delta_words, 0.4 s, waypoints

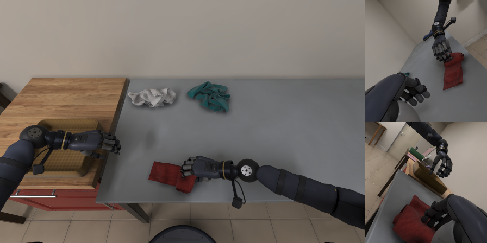R 29 648 233, -44 89 10, -87 -45 19, 38, tips 15 19 125, 21 72 126, 4 71 126, -12 71 122, -28 74 109. L -274 574 293, 37 93 7, -91 38 -16, 50, tips 15 -15 124, 21 -79 126, 4 -79 125, -12 -79 122, -28 -82 109. Base. Head 0 52. Camera 1477, 0 79 62, 100 0 0

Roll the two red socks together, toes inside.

R left 4 down 1 away 1 tipaway 1 tipleft 6 close 14t500509499i500493499m500494500r500495500l500494500 L right 0 close 1t500500500i500500500m500500500r500500500l500500500 B500500500
